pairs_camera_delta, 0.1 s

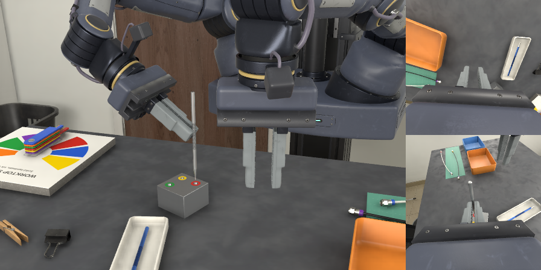R -25 -7 765, 74 66 -15, -47 34 -82, 5. L 74 51 599, 2 93 37, -100 -1 8, 20. Camera 411, -2 -93 -38

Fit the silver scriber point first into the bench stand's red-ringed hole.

R: position x=+0 y=+3 z=+1 grip=-5 | L: position x=+0 y=+0 z=+0
